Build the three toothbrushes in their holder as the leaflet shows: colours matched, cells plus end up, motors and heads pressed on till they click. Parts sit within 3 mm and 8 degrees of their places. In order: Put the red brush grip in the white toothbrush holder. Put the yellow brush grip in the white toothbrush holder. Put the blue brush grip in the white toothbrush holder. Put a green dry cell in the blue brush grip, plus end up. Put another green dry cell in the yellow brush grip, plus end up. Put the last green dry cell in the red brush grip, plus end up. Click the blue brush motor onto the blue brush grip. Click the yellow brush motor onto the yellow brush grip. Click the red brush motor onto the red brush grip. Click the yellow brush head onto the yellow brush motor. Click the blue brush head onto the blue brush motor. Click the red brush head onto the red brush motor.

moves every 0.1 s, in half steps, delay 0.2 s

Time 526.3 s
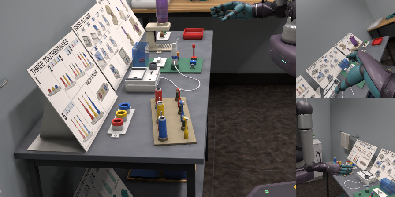C524 R563616716406527480476490597096t515488623i521606624m504606625r487607622l472604602e619521691

hold
B500504500
B498514500
B497528500
B495541500
B494551501
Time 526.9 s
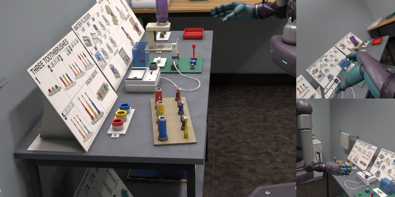C524 R565616709406527479476490597096t515488623i521606624m504606625r487607622l472604602e621521685

B493557501
B493561500
B493561500
B494558500
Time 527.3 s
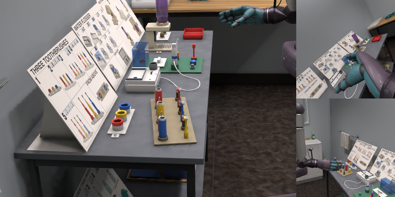C524 R571616684406527479476490597096t515488623i521606624m504606625r487607622l472604602e627521662

B495551501
B496541501
B497529500
B498515500
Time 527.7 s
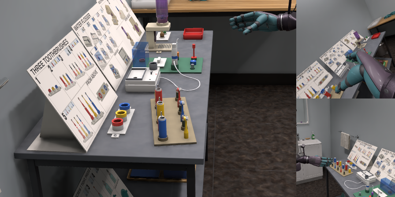C524 R576616664406527479476489596096t515488623i521606624m504606625r487607622l472604602e632521640

hold
hold
R499500502
hold
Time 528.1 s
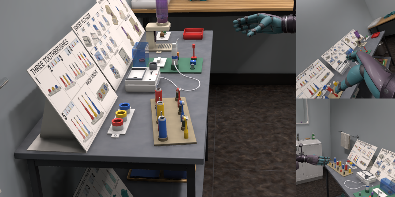C524 R577616662406527479476490596096t515488623i521606624m504606625r487607622l472604602e633521637

hold
hold
hold
hold
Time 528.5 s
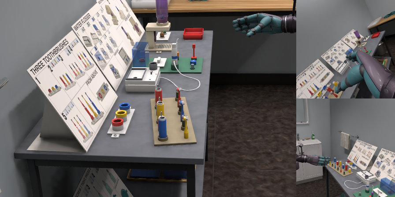C524 R577616661406527479476490596096t515488623i521606624m504606625r487607622l472604602e633521636

R496500499
R491504495496496499500
R479508492493492496500
R464514488489486493500
R449518482484482490500
R434524474481478485500
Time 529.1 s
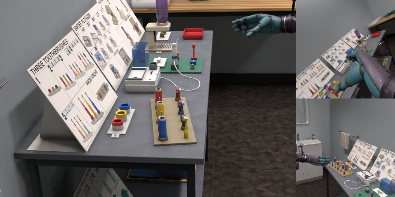C524 R574617660407528475472493596096t515488623i521606624m504606625r487607622l472604602e632521636

R422526467478476482500
R412528458477474477500
R400528448476472473500
R390528438477472469500e477492471
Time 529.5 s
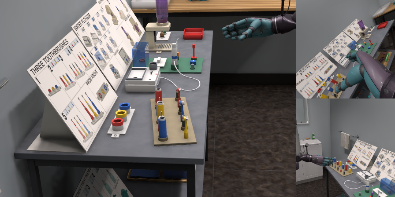C524 R565620656413531462462504592096t515488623i521606624m504606625r487607622l472604602e628521634

R383524427478474465500e476492467
R378516416481478462500e477492463
R373508402486482461500
R376500392489486462500
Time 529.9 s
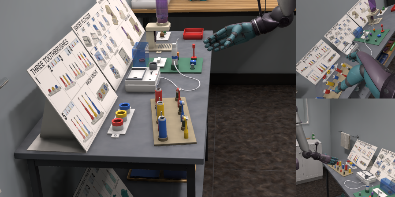C524 R546626644428540444450526583096t515488623i521606624m504606625r487607622l472604602e624520629

R386498393498494460500
R404500408506500460500
R422504427515508460500
R440504447521514460500
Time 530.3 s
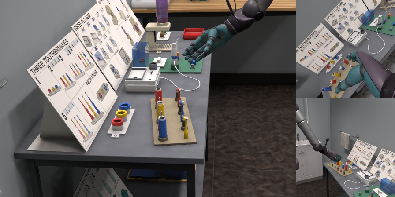C524 R529627630439550438451539578096t515488623i521606624m504606625r487607622l472604602e620519623

R451500458524518463500e476502473
R459492466528522466500e476502475
R465482470531524471500e476502475
R470472471533526478500e476502475
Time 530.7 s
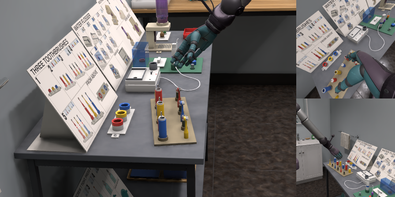C524 R519628621448568448465539585096t515488623i521606624m504606625r487607622l472604602e616519618

R477462471534526482500
R481454470533526486500
R485446469531526492500
R490444468528526495500e483502477
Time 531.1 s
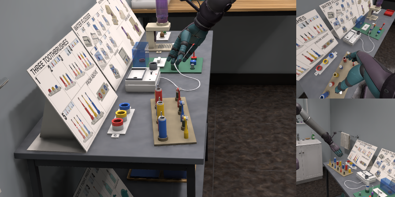C524 R514624617452583470484525596096t515488623i521606624m504606625r487607622l472604602e613519614

R496442468526524497500e487504480
R499444471523522498500e488504484
R503448472521520499500
R505454474518518503500
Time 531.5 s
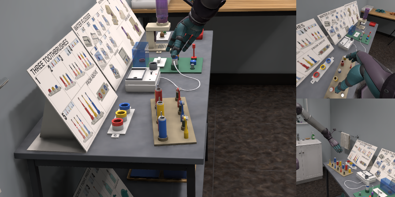C524 R513616613452587487496512599096t515488623i521606624m504606625r487607622l472604602e611519611

R506460479514516504500
R505468483512512503500
R505476489508508502500
R504486493
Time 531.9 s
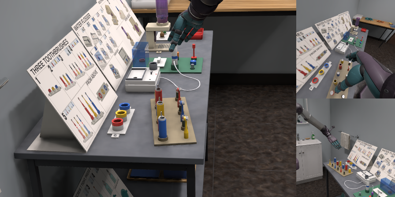C524 R513609609451587501506503600096t515488623i521606624m504606625r487607622l472604602e610519608

hold
hold
hold
hold
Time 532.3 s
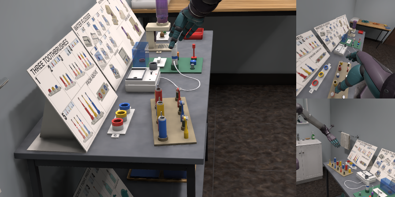C524 R513607608450587504509500600096t515488623i521606624m504606625r487607622l472604602e609519607

hold
R503498503
hold
hold
R503498503
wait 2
Rm500499500
Ri498500500m500488501r500494501l500499501
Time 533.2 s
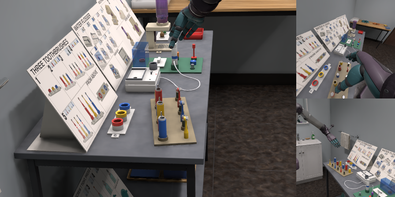C524 R513607608450587504509500600096t515488623i521606624m504606625r487607622l472604602e610519607

Ri496500500m500457488r500467498l502482507
Ri495500500m501442464r502438474l505451500
Ri496500500m502454454r502443453l507437475
Rm502478464r503467451l505454452
Rm501495484r502492471l504482460
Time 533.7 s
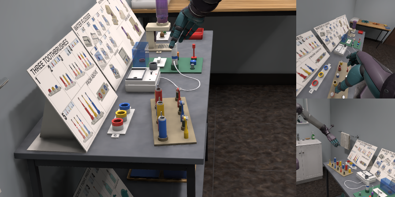C524 R513607608450587504509500600077t515488623i517606624m505555604r487558610l474570609e610519607

Rm501498493l500499479
Rm500500495l501500496
R500506506500498500500t500510501i500485501r500501495l500501496
R499524518500494500500t500512501i500483501r500501496
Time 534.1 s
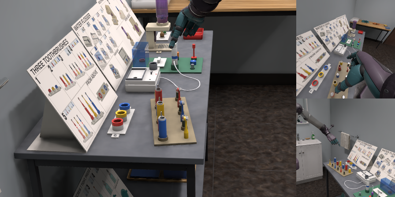C524 R513607608450587504509500600072t515488623i515605624m506544577r490539570l479538562e610519607

R496550538500486500500t500513501i500485501l500501498
R491578558500478500500t500512500i500487500
R489598574500470500500t500513500i500486500
R487612581500466500500t500513500i500488500
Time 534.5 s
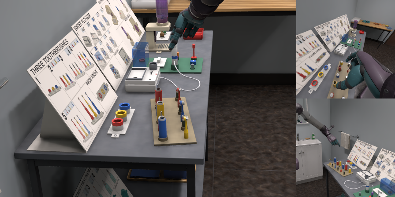C524 R512613613450587501503500600048t515502624i515587625m506544574r490540567l479539560e608520609

R489616582500464500500t500512500i500495500e455528546
R490610578500466500500t500501500
R493596566498470499500t500506500i500491499m500500499r500500499l500500499
R495574550498478499500t500501500i500497500m500499500l501500500
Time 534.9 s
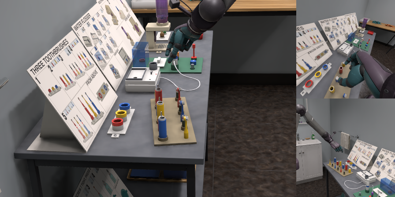C524 R510628624450587494487499599029t515515624i515576625m506544574r490540567l479539560e602524615

R499550533500484500500t500504500l501500500
R502528517t500503500i500499500m500500501l500500501
R502512509t501514497i501487497m500500498r500500498l500500499
Rt500503500i500498500m500501500r499500500l499500500
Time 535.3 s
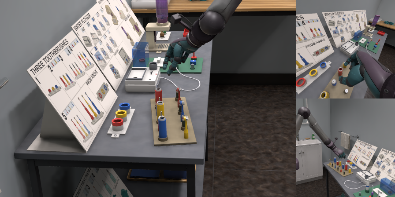C524 R509640631452587487475500597025t515517624i516572625m506543574r490540566l479539559e597528620

Ri499504500r500500501
Rt499495501l500500501
Ri499505501m500500501
hold
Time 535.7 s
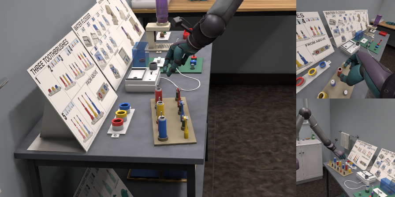C524 R509641632452587487473500596020t515522624i515570625m506544574r490540566l478539559e597528620

Rt500499500
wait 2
R498514508
R493532517
R486558527498500501500
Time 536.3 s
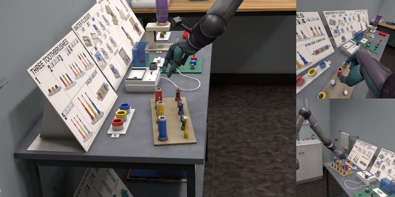C524 R509641632452587487473500596023t515520624i515574626m506544574r490540566l479539560e596528620

R480576530
R473584524
R469580516t500505500i500493500
R471564507
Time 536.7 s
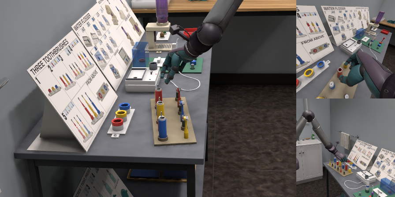C524 R506652636452586486473501596023t515520624i515574626m506544574r490540566l479539560e588535625

R477546500
R486526496t500504500i500493499
Rt500503500i500493499
Rt500503500
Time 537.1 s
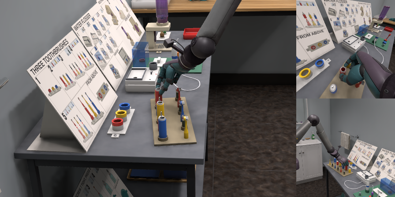C524 R501660637452586486473501596014t515525624i515566626m506544574r490540566l479539560e581542627

R502500501t500504500i501496500
Rt500503499i500498499r500500499
Rt500507498i501494498m500500497r500500497l500500498
Rt501511497i502490496l501500497
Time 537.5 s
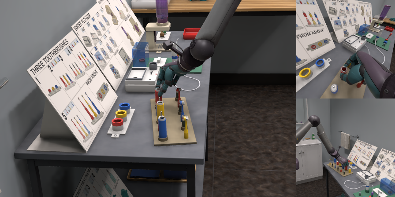C524 R501661636451586486473500596011t515527624i515563625m506544574r490540566l479539560e581543627

Rm500500497r500500497
Ri501490497m500500497r500500497l501501497
Rm500500497
R502494501m500500497r500500497l500500498
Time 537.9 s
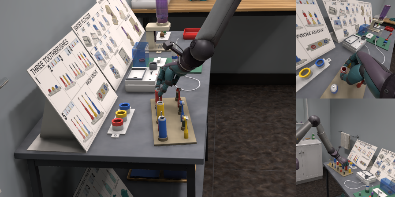C524 R501661636452586486473500596010t515528624i516561625m506544571r490540563l479539557e581543627

R502476501m500500497r500500497l500500498
R499454498e523474492
R489448487500504500500m500500497r499501497l500501498e519474482
R472456472500508500500
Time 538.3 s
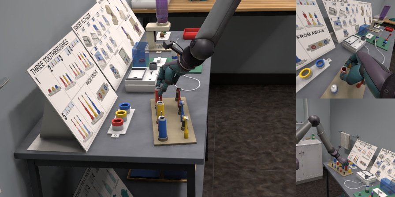C524 R501657636451586486474500596010t515528624i515561625m506544567r491540559l479540554e582541626

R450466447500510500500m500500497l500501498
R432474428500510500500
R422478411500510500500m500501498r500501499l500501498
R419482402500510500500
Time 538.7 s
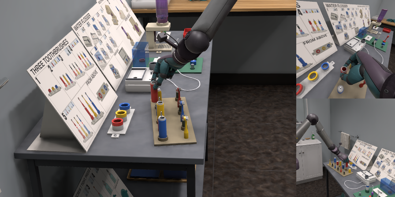C524 R494652630451586489478500598010t515528624i515561625m507544564r490541557l478541552e582540622

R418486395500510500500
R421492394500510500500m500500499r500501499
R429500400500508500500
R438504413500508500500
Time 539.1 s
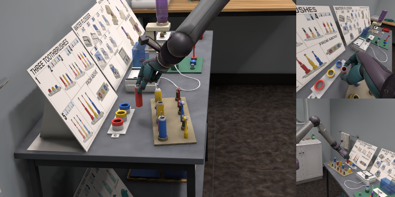C524 R481650615450586491483500599010t515528624i515561625m507545563r490542556l478542551e574546614

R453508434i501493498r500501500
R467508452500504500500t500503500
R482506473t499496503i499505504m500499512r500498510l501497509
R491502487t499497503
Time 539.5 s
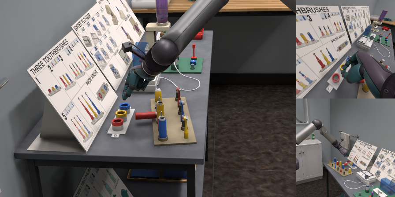C524 R472651603451587493487500599000t516538622i517552622m507545562r490543556l478542551e568554608

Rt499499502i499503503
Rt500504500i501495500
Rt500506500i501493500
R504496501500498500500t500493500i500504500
